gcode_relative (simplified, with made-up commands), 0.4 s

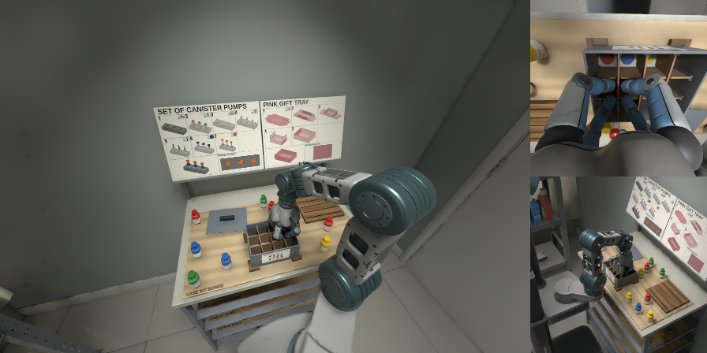R 432 -22 101, 0 4 -100, 69 72 2, 22, tips 0 -21 156, 19 0 156, 0 19 156, -20 0 156. Base. Camera 25 143 705, 78 -18 -60, -22 -97 0

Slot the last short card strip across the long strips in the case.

G91 G1 X1.0 Y10.7 Z4.8 A-2.1 B-0.1 C-0.5 S14.0
M100 (thumb) 0.0 -2.2 1.9
M100 (index) 4.4 0.0 2.4
M100 (middle) 0.0 3.3 2.4
M100 (ring) -3.4 0.0 2.3
